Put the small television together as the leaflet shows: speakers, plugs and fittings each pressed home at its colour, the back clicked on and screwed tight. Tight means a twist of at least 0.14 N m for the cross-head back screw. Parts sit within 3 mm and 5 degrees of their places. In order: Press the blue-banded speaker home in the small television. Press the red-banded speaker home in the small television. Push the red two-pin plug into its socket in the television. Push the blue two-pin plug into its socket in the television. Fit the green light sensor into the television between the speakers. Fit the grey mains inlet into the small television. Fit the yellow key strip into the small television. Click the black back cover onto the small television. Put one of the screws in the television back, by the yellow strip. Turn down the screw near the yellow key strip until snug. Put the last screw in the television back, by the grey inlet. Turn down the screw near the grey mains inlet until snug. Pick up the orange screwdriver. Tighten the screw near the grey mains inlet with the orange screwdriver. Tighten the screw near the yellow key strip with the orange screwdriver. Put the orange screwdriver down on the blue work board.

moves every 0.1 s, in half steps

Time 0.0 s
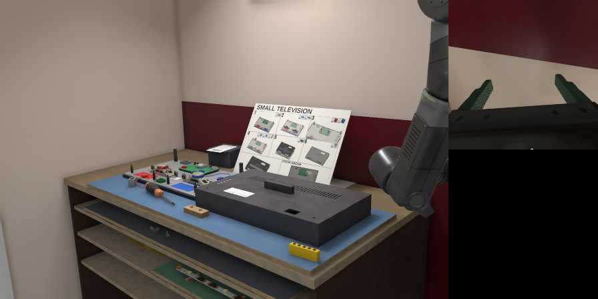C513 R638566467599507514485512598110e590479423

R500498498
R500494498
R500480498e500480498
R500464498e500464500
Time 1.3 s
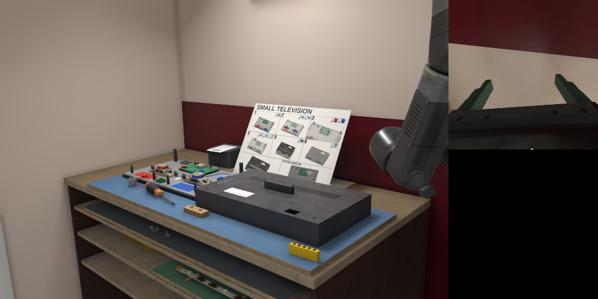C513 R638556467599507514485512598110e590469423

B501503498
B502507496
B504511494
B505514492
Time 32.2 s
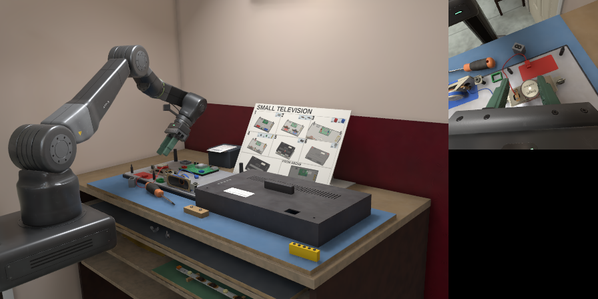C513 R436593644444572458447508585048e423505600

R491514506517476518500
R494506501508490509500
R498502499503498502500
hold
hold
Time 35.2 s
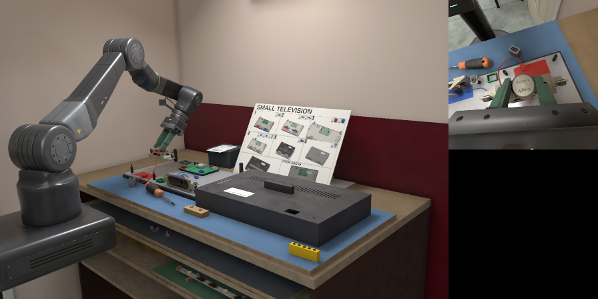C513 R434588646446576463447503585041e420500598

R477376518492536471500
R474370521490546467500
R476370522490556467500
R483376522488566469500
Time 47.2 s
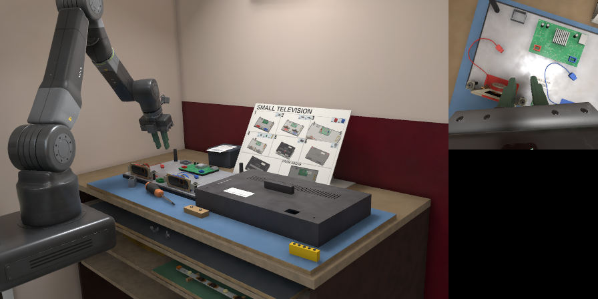C513 R439586642514594531592500461024e400463569

hold
hold
R498492503499512502500
R498486509497524508500
R497484518493542512500
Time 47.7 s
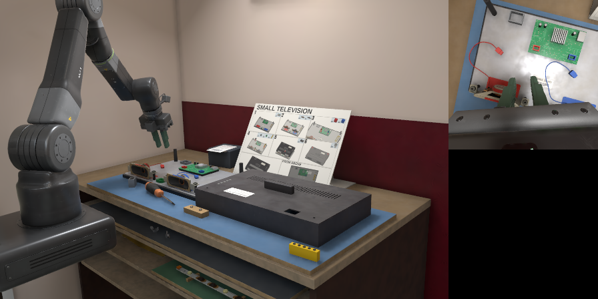C513 R439585642514594530590501456024e399463569

R494486525490562517500
R490490530485574516500
R492496531485580514500
R492502531484582511500
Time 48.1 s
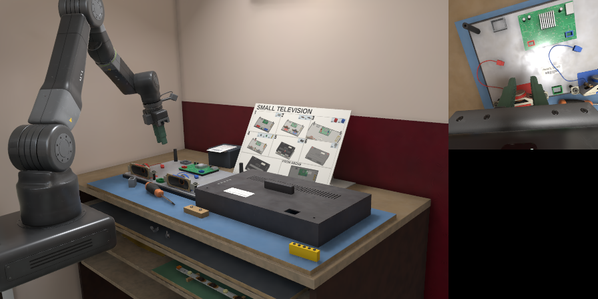C513 R438583649514598512553503415024e398468576

R493506530482582507500
R493508530483582502500
R493510530482582497500
R491510528483582492500
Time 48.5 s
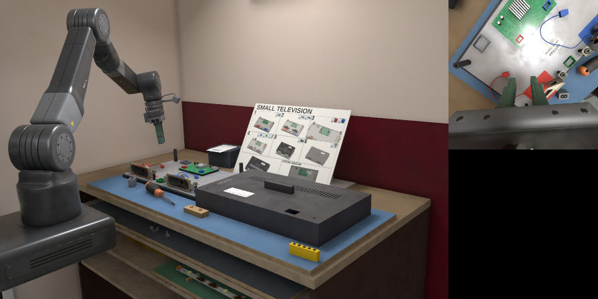C513 R436585657513599490493491401024e398479589

R493514530484582488500
R493516530485580484500
R493520530486580479500
R491524528485580476500
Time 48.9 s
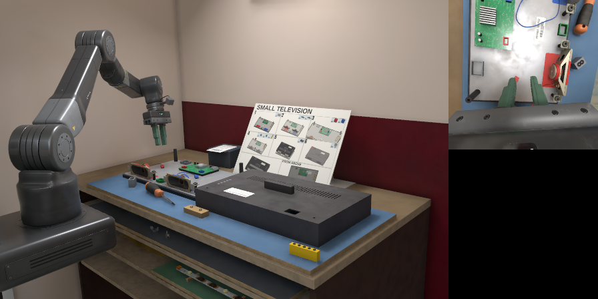C513 R434588664512595471436485424024e398495601

R492530527485576474500
R494540525486570472500
R495546524488560473500
R496540515490542480500
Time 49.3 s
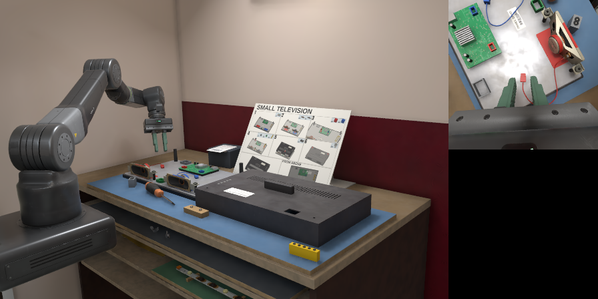C513 R433596669511589456407493464024e398518613

R498528506494524488500
R497512500499510494500
hold
R500498497
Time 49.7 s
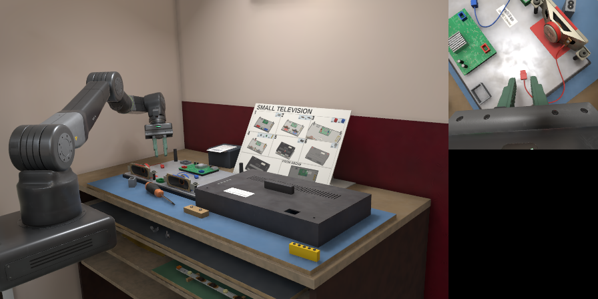C513 R432601671510586451402500479024e398525615

R501500498500500500500
hold
R500498497
R500496497502498501500
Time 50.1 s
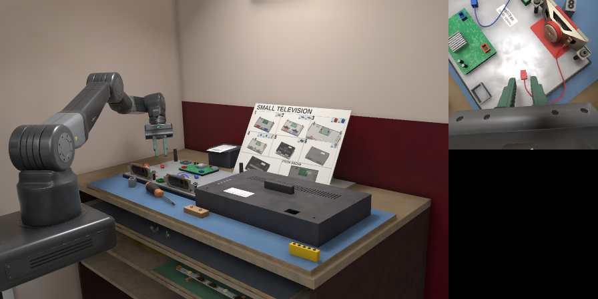C513 R433601671510586451402500479024e398526615

R500494497501490506500
R500492497499476514500
R500490497496456525500
R501490496495438534500
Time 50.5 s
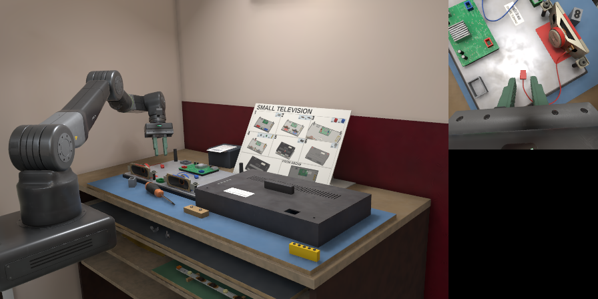C513 R432600671510587452408490462024e398524615

R501490496493428540500
R500492497492424541500
R500494497490422543500
R500496497490422543500
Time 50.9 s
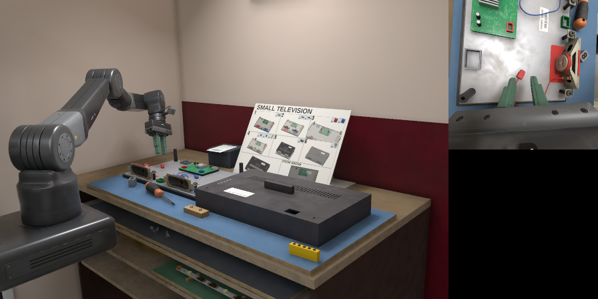C513 R432599671511587452450463422024e398523614

R501496496489422542500
R501496496489422542500
R498498496490422543500
R498498496490422543500
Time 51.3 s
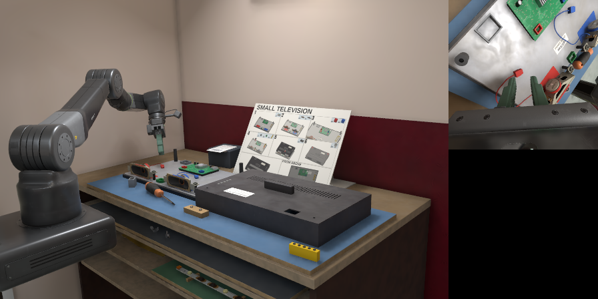C513 R433599671511587452514450414024e398523614

R500498497489422542500
R501498496489422542500
R501500496489422542500
R501498496489422542500
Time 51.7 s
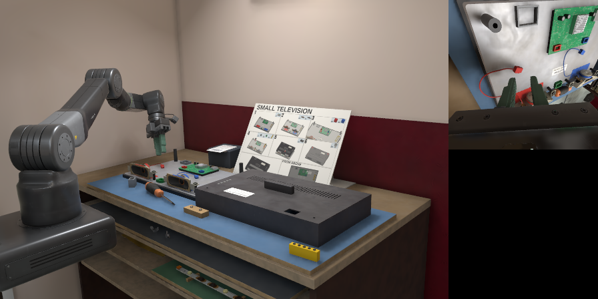C513 R433599671512586451572458445024e398523614

R500500497488422543500
R500502497488424543500
R501504496489426542500
R501504496490432537500
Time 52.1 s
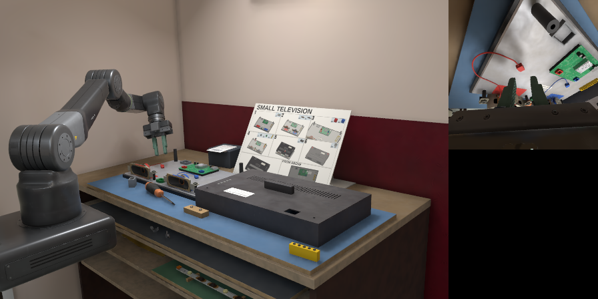C513 R433599670513586451599484498024e398523615

R499504494490450527500
R498504496492468517500
R500502497497484508500
R501498498500496503500
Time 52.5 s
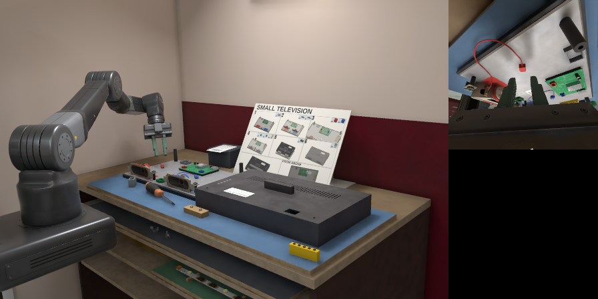C513 R432601670514585449597499526024e397525615

hold
hold
R499510494
R500524493
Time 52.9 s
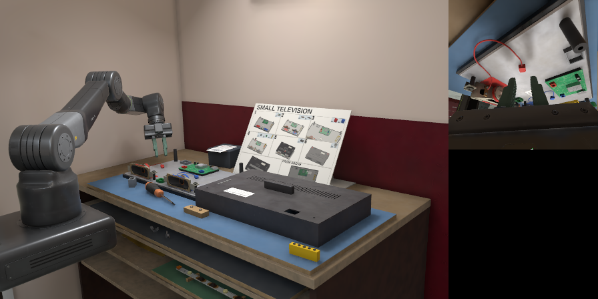C513 R433601670514585450597500525024e397525615

R500536490
R500538490502500501500
R500528493
R502516494
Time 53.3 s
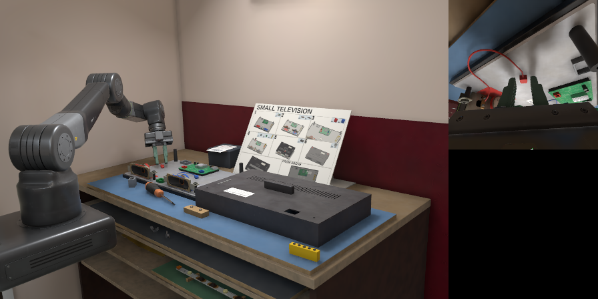C513 R433609669513586450597500525024e398527616

R501508496
hold
hold
R500496497500500500475
hold
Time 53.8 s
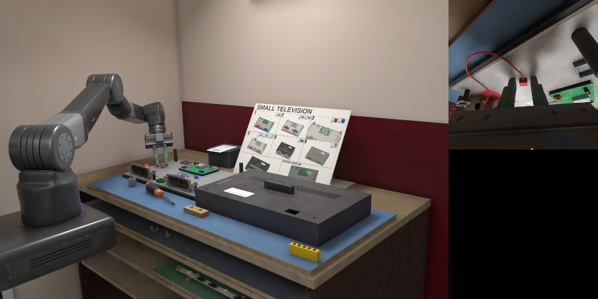C513 R433610668513586450597500525024e398527616

hold
hold
hold
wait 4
R501490498501500498500
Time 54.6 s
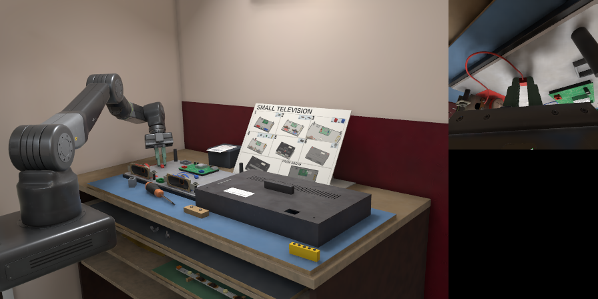C513 R433610668513586450597500525012e398527616

R502482497503502492500
R508472493505506476500
R516466489510512460500
R522466487516516442500
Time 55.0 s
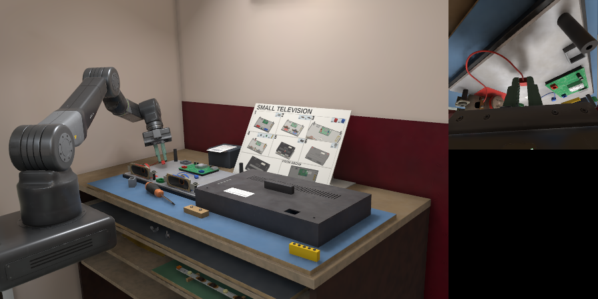C513 R435605668525584453596483520012e395520614

R529470484521516428500
R529476484527512425500
R532478484534506425500
R532480484542498431500
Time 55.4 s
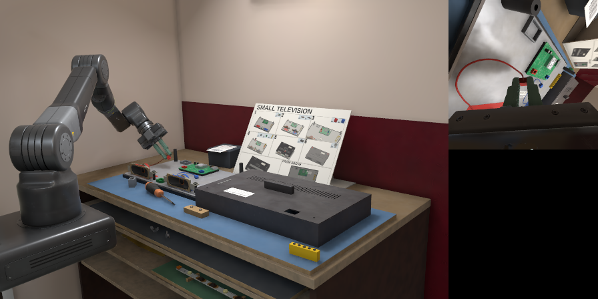C513 R441600665564568464574433503012e388510611

R531480486550490440500
R531482486558484453500
R528486486562480467500
R525492486566480485500
